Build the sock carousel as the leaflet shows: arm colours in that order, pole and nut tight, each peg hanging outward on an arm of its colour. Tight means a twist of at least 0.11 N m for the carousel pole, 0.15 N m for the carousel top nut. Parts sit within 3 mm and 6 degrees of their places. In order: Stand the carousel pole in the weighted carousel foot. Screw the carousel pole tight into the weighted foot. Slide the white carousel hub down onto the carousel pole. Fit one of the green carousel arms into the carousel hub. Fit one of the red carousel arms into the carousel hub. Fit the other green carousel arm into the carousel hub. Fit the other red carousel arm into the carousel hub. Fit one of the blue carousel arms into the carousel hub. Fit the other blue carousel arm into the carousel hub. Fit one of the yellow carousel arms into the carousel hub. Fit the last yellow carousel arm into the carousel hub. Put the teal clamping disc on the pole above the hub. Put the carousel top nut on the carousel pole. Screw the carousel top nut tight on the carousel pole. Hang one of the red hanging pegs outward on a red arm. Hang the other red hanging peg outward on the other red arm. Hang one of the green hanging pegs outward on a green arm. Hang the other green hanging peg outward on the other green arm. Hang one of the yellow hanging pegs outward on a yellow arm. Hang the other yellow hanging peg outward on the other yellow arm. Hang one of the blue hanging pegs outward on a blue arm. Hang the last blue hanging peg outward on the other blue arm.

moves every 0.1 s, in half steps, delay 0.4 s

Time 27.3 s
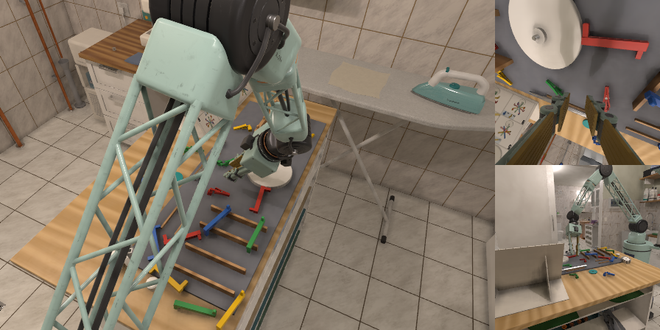C546 R497701443456582538468525409036e495540348

R575498619495484464500
R572498613497488462500
R563502605499492462500
R544518580502498468500
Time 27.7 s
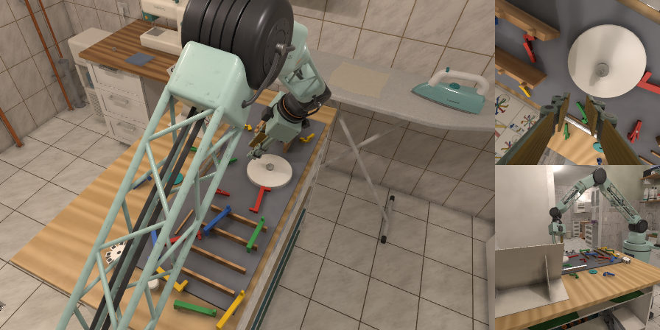C546 R512700465461588526488523404036e498555363

R526534555503500480500
R511526529505500486500
R503510510
hold
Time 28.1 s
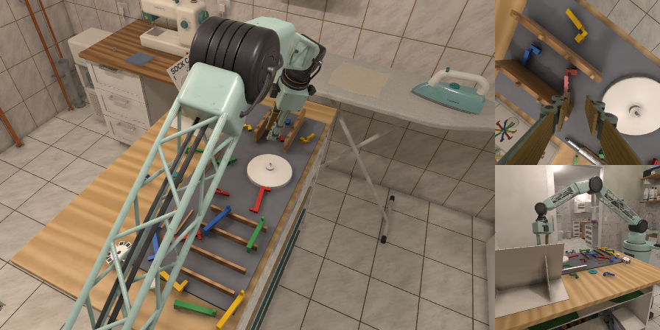C546 R530699491484597515507517402036e496573379

hold
hold
hold
hold
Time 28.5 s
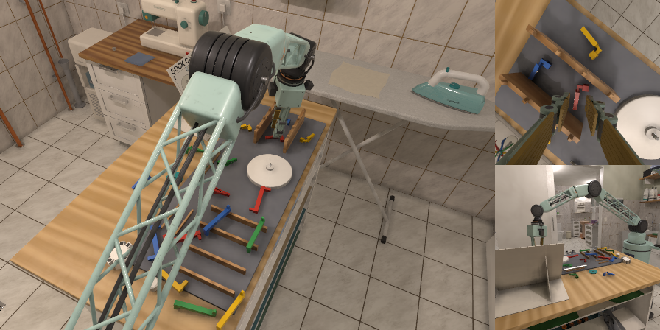C546 R534704498492599515510516402036e495579384

R499500502
hold
hold
R500500500
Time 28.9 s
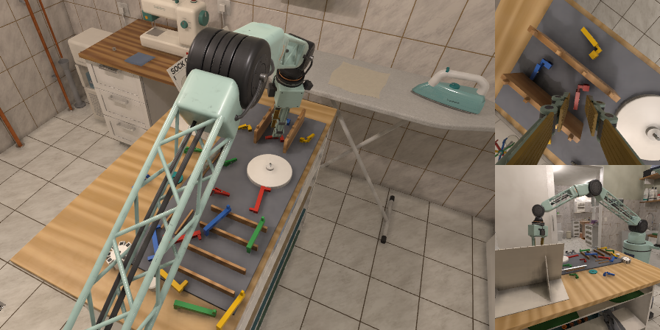C546 R533704498494598517509517402036e494578384

hold
R500500500500500500491
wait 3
R499510502
R496530505
R497542508
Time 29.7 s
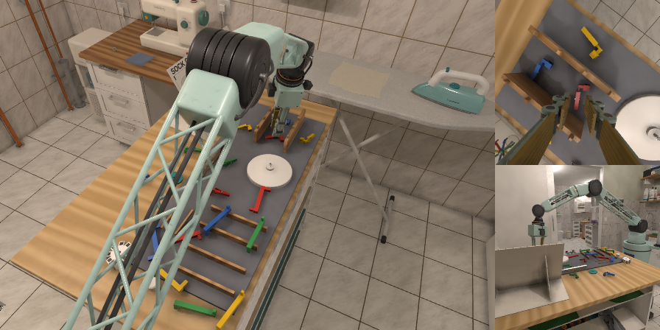C546 R533704499494598517509517402027e494578384

R497538508
R498524503
R499512502
hold
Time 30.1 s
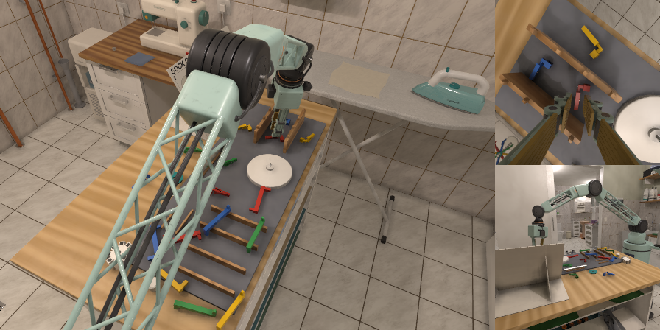C546 R533705499494598517509517402027e494579385

hold
hold
hold
hold
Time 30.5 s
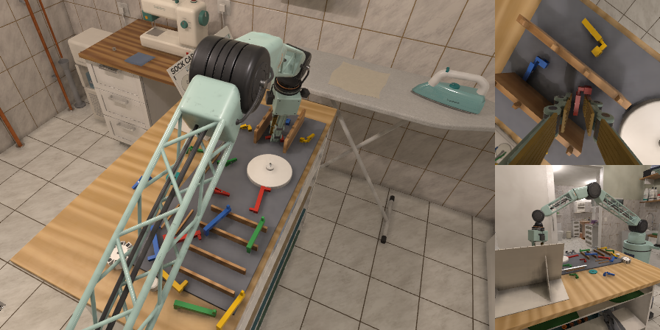C546 R532712500493598517509517402027e494583387

hold
hold
R500502500500500500474
hold
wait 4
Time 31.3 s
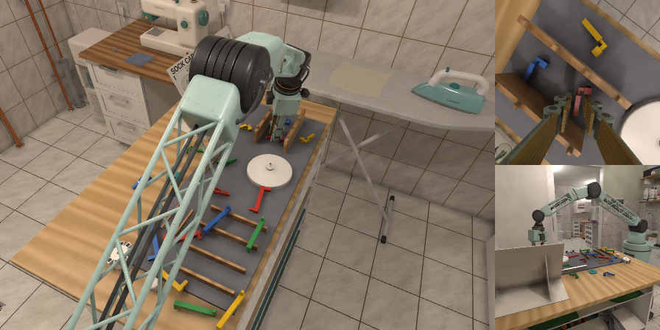C546 R532712500494598517509517402023e494583386

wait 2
R502474497
R503446492
R503420487
R500418487499496502500
R485436486498484499500
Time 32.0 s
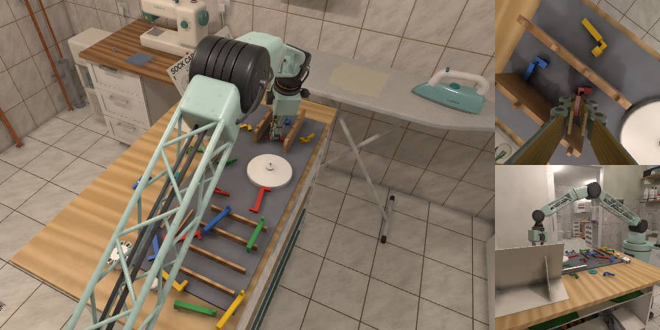C546 R532713500494598517509517402009e494583386

R469460488498470496500
R444472487496454492500
R429464483496442489500
R419462480497434488500
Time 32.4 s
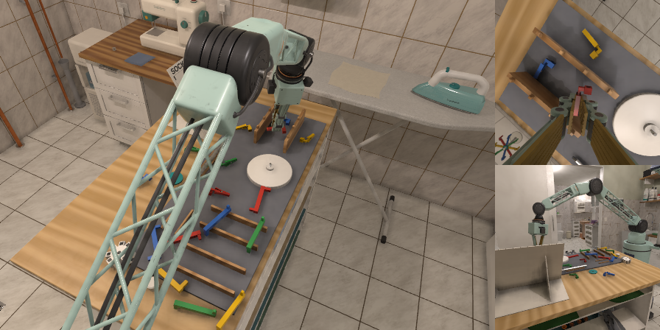C546 R533698498494598518510518402009e493574382

R419466480497432490500
R419470480496432492500
R422472480496432492500
R422478480496432492500
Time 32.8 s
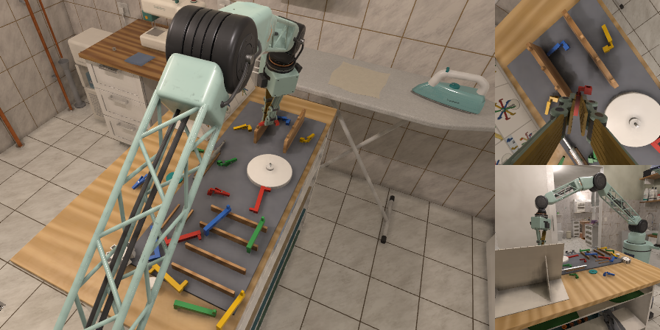C546 R524691495493599516537517409009e486566379

R421482482495434494500
R422490480495434494500
R421496482495432494500
R421500482494432495500
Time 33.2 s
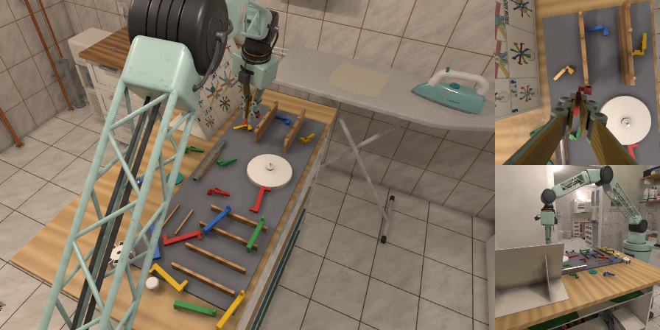C546 R505683490496599512582510444009e475557375

R423506481492432494500
R423512481492432497500
R422518480492434497500
R422526480491434498500
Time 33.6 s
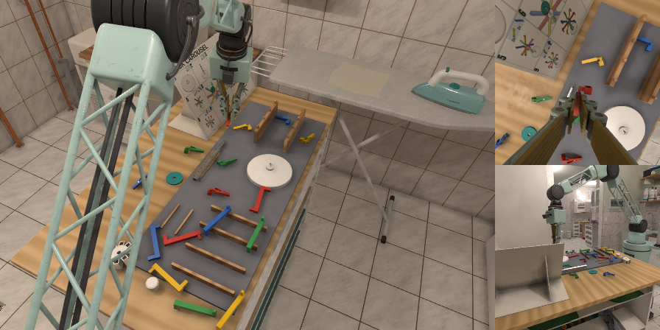C546 R487680486497600508600504492009e465551373

R423530481491432498500
R425534482491432498500
R423540481490434500500
R423546481490434500500
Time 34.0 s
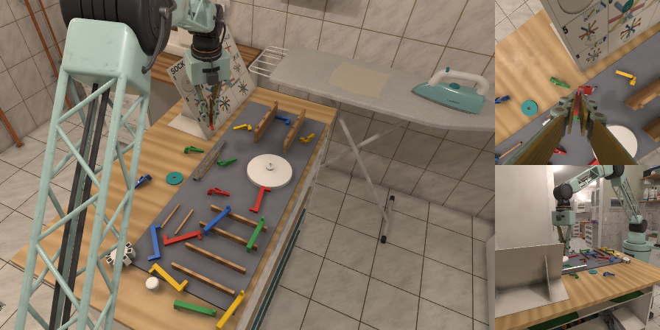C546 R470682482499600502590500543009e455550373

R425550482489434501500
R423552481488434503500
R426552481488434503500
R431552482490438503500
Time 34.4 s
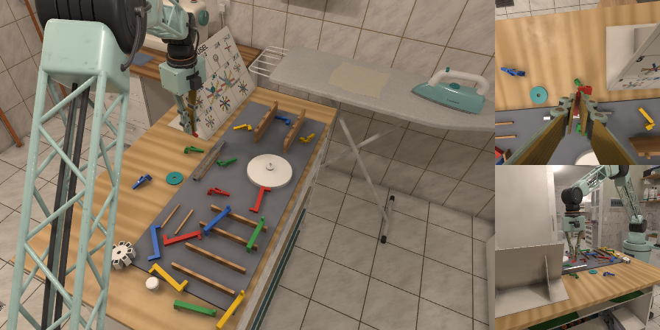C546 R453690477502600496557503582009e445552376

R438550485492446504500
R454548487492460504500
R473546492495476504500
R488530496498488503500
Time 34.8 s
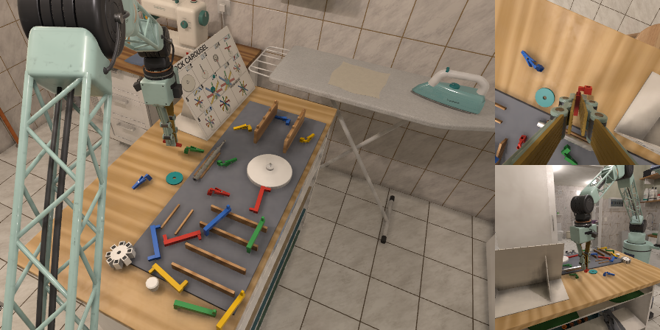C546 R437701473505599488509511599009e435557381

hold
hold
hold
hold
